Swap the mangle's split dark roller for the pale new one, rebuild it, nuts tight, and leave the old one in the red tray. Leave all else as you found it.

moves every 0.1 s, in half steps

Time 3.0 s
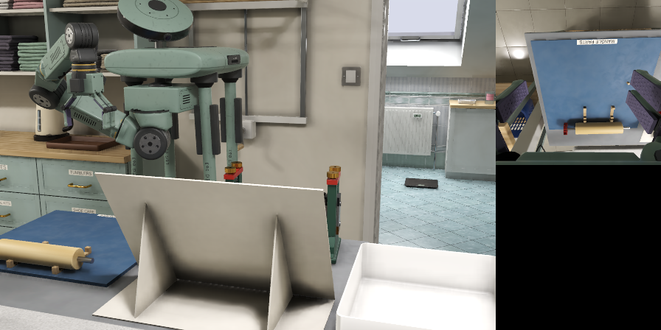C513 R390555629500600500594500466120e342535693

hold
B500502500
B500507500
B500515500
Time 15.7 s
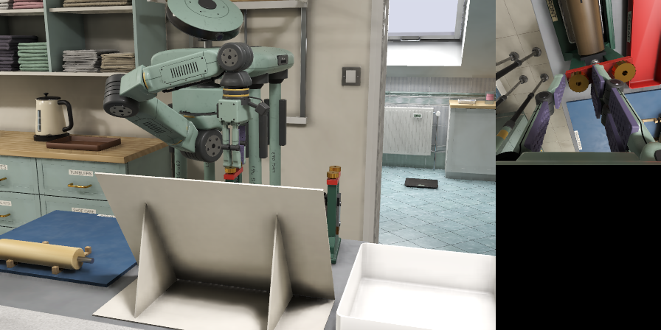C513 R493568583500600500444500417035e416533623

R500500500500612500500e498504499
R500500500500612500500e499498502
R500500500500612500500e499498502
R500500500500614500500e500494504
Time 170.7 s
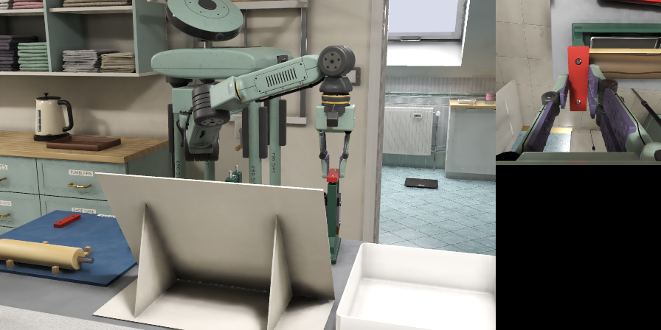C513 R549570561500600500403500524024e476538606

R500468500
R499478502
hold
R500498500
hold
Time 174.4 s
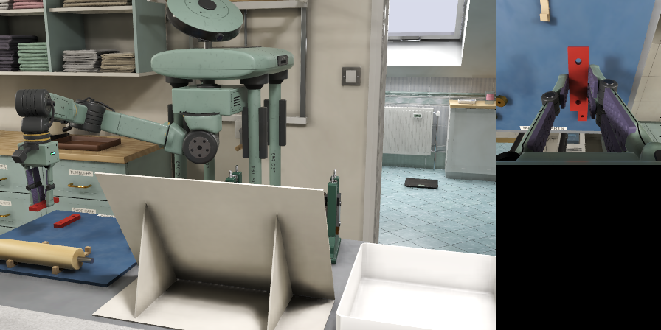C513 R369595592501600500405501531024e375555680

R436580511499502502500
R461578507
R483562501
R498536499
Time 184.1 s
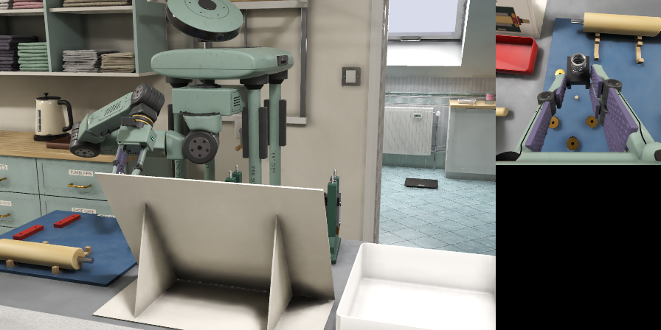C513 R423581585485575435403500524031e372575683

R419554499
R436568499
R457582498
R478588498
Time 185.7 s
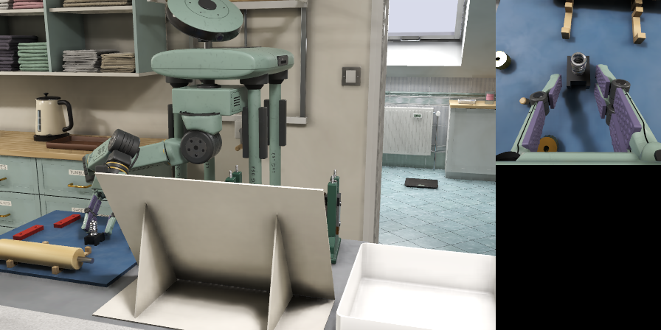C513 R405612584484574435403500524044e376600698

hold
R500492500
R500476500
R503456499
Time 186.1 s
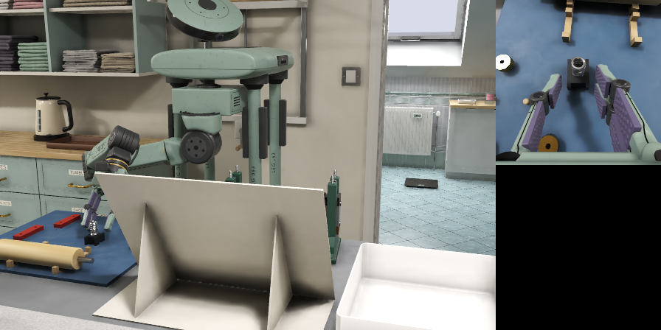C513 R405610584484574435403500524044e375598698

R505436499
R523424497
R552416494
R582418488
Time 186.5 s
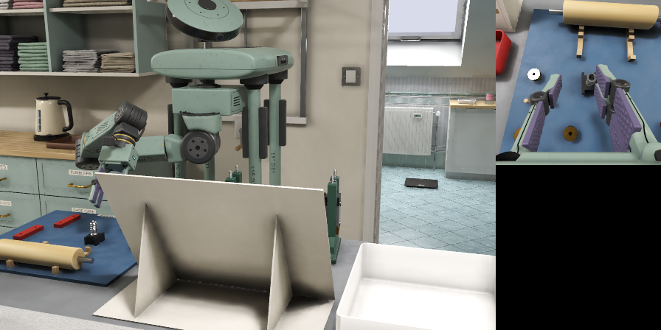C513 R413591583484574435403500524044e373586690

R601432486
R609442486
R609444486
R613442486
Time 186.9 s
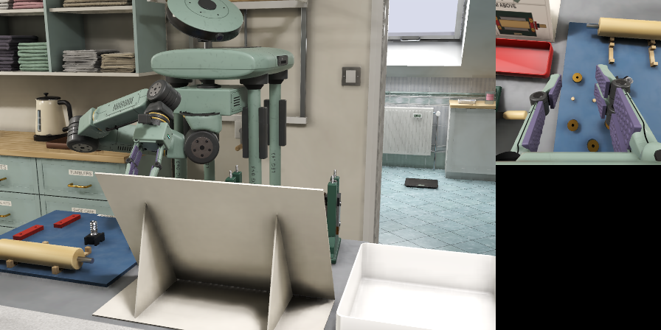C513 R437577581484574435403500524044e375566668

R613444486
R611444485
R611442485
R613448486e576424415
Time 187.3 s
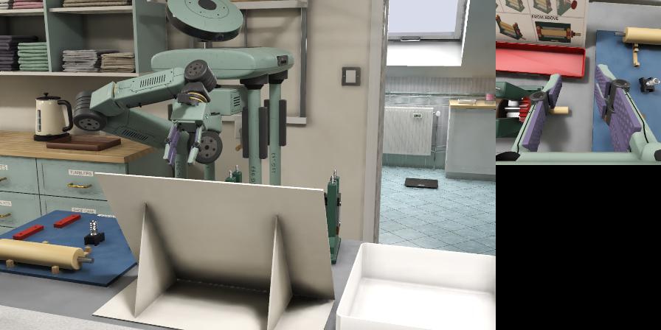C513 R462565578483574435403500524044e387546647

R618458486e586432418
R620476485e592438427
R623490485e599448428
R620498485e603482417
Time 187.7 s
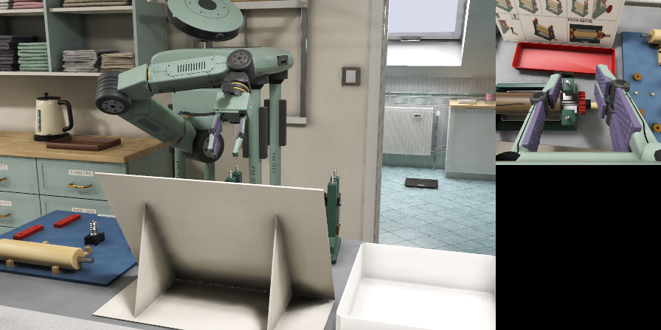C513 R486560575483574435403500525044e409532630

R623500485e610490421
R624502483e612482441
R623500485e617500440
R625502486e620512443
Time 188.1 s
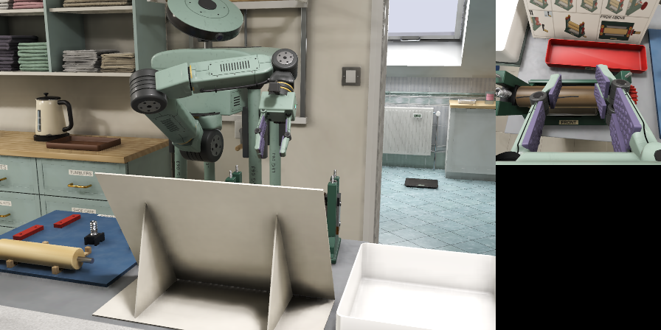C513 R517560572483574435403500525044e435530615

R624506483e619504464
R619502484e613498481
R610500487
R594504486
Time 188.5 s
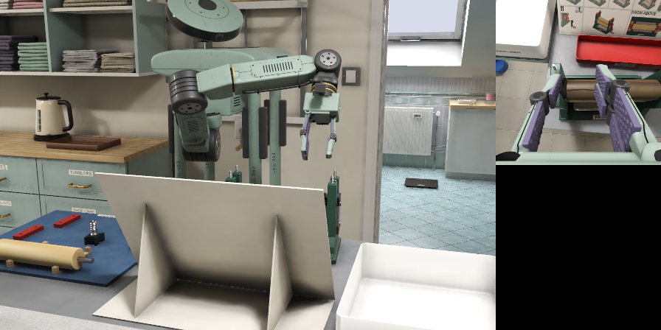C513 R543561569483574435403499525044e461530610

R571512491
R541512494
R515506495
hold
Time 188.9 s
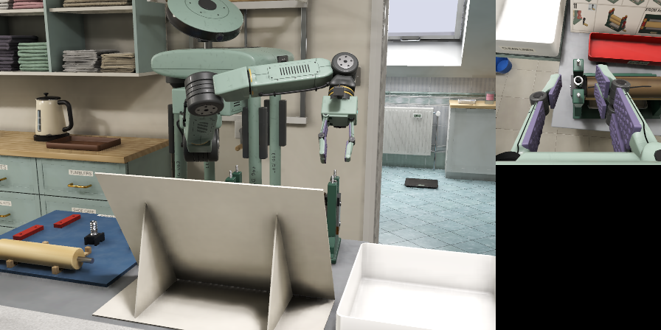C513 R551562568483574435403500524044e472531609

hold
hold
R500524500
R500550500
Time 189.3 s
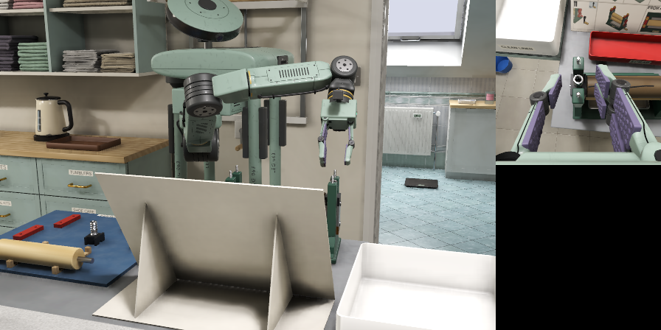C513 R551566568484574435403500524044e471532609

R499562497
R498564499
R500560500
R500552500
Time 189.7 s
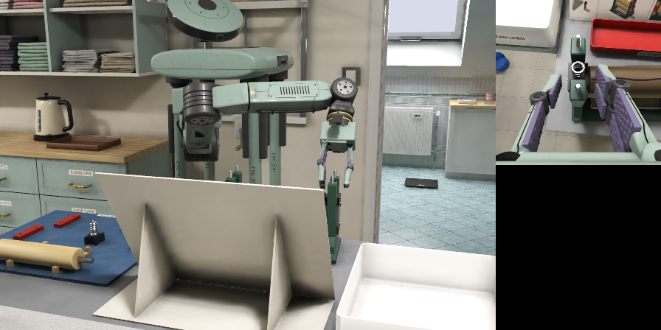C513 R550579568484574435403500524044e470537606

R500532500
R500516500
hold
hold
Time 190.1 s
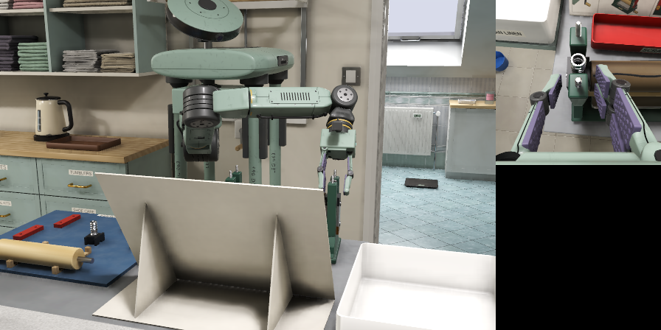C513 R550583568484574435403500524044e470539605

R500500500501500498460
R500500500501500498460
R498500499500500500460
R500500500500500500460
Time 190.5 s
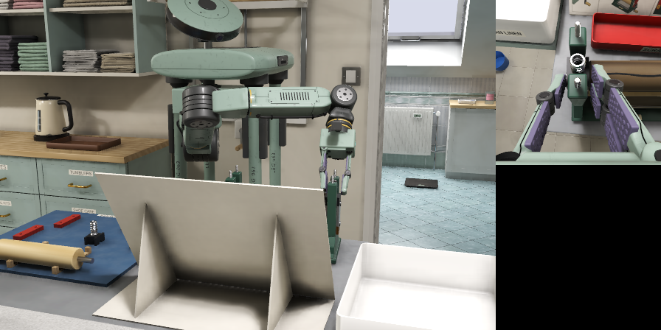C513 R550583568484574435403501524032e470539605

hold
hold
hold
hold
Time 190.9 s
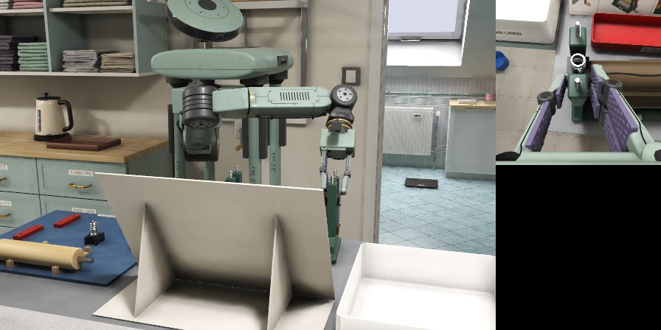C513 R550583568484574435403501524031e470539605

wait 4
R500502500
R502502501
hold
hold
hold
R500494500
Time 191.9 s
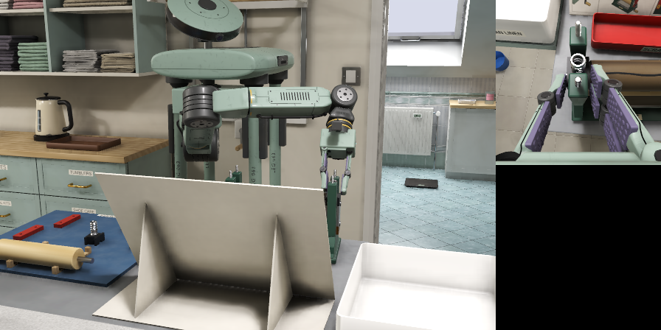C513 R551583568484574435403501524031e470539605

R500484500
R500464500
R500450500
R500442500
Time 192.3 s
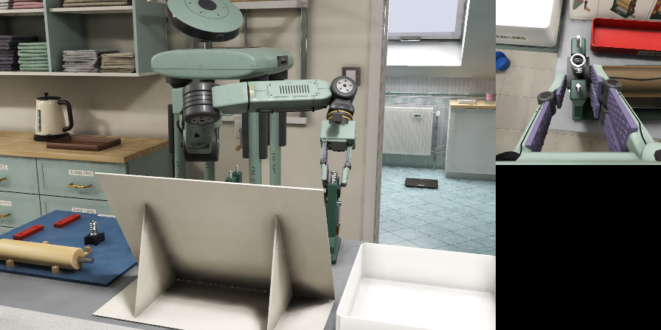C513 R551576568484575435403501524031e470537606

R500444500
R500442500
R500448500
R500468500
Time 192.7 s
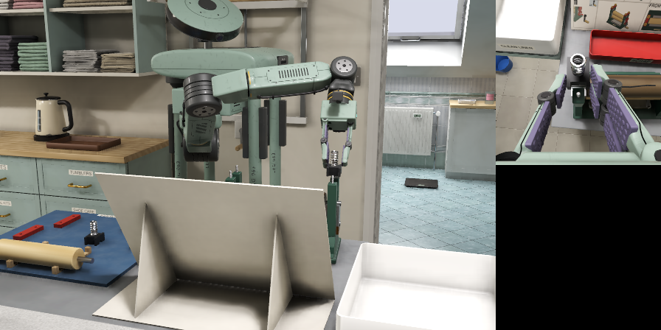C513 R551564568484575435403501524031e471532609

R500490500
hold
hold
R475496506499500502500
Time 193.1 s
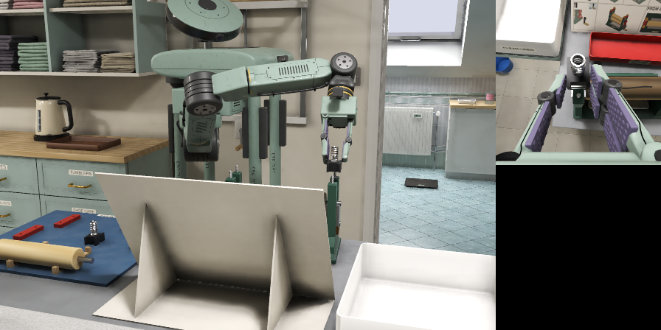C513 R550563568484575435403500524031e471531609

R450496514e450498498
R426498519
R412500522
R404500524
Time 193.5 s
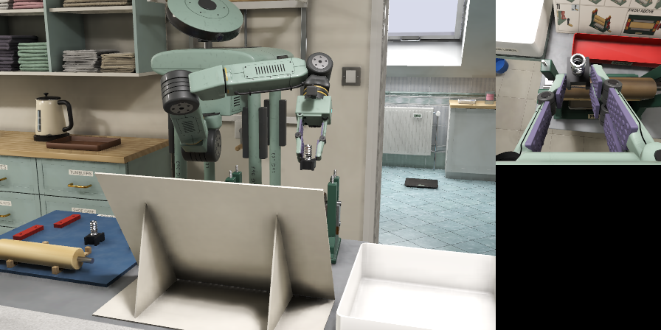C513 R533562572485574435403501524031e456530610

R398500527
R396500526e400510520
R396500526e401518522
R396500526e402520528
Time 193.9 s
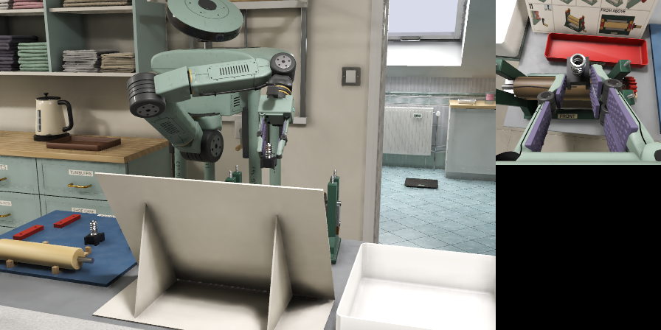C513 R510562578485574434403501524031e434532614

R396500526
R397500525
R397500525
R396502526e400516573
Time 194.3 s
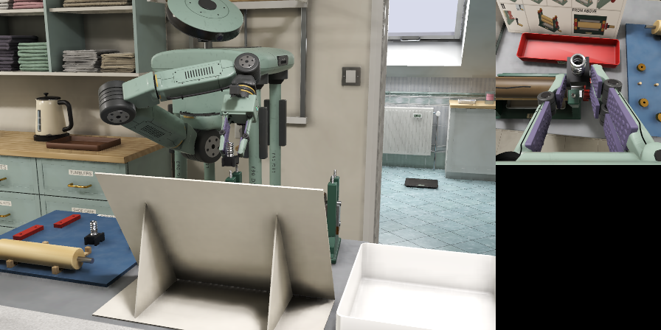C513 R488562583485574435403501524031e412538623

R396504526e404512587
R394508525e407516601
R398512523e415528600
R398518523e423532610
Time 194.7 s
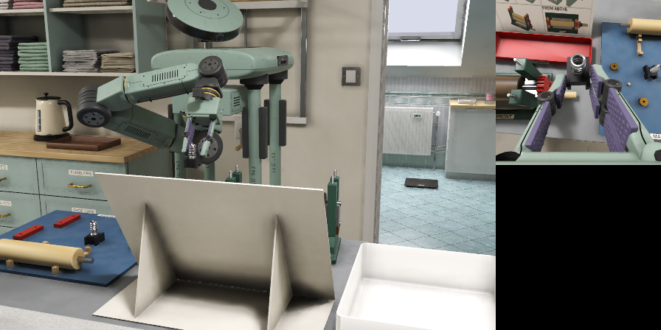C513 R467564588484574435403500524031e391542644

R399524521e430542614
R399528521e441544623
R402530521e452554616
R402530521
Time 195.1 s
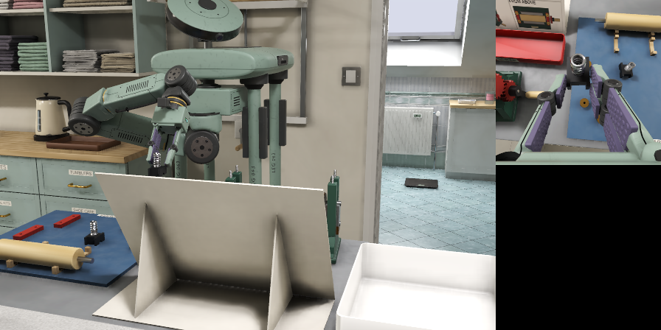C513 R442571593484574435403500524031e377553670

R403530519
R400530520
R400530520
R402528521
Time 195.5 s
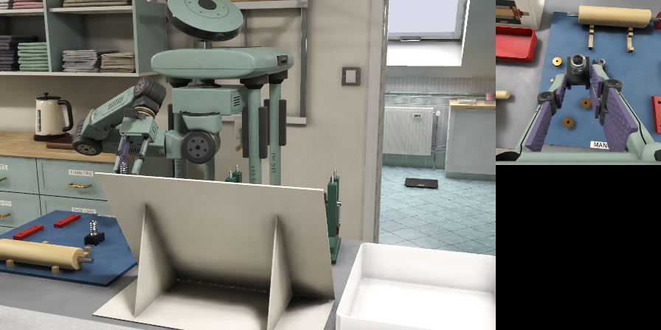C513 R423577597484574435403500524031e372573690

R402530521
R402530521
R403532519
R410548519
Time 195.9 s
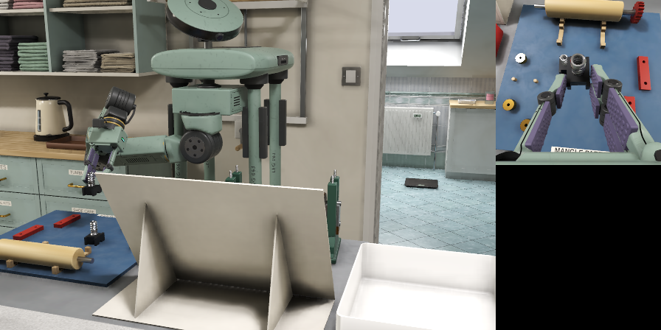C513 R398586601484574435403500524031e375590707

R423564517
R447580510
R471590506e535582528
R489582503
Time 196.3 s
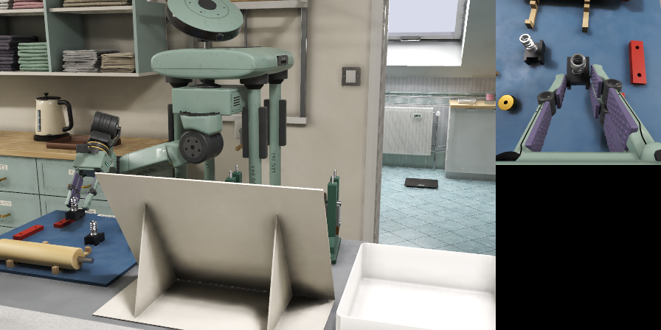C513 R388604603484574435403500524031e382607716

R500566500
R502538501
R502518501
hold
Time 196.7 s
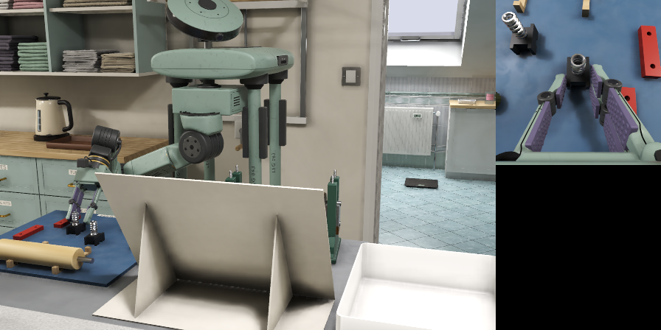C513 R388611603484574435403500524031e386615718

hold
R500502500500500500513
hold
hold
